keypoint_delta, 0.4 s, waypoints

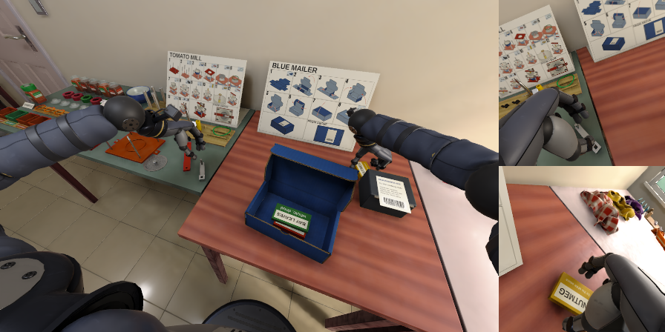R 429 492 466, 0 100 0, 100 0 -2, 76, tips 15 1 125, 24 92 126, 7 92 126, -10 40 66, -21 39 59. L -165 387 429, 30 95 -7, -24 0 -97, 28, tips 15 -25 124, 24 -68 125, 6 -68 125, -10 -40 66, -21 -39 60. Base. Camera 524, 0 73 69, 100 0 0

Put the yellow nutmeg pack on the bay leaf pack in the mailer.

R500518500504500500495500501t500502500i500499500m500498500r500500500l501500499 L500500500499500495501500504t500501500i500500500m500500500r500500499l500500500 B500500500
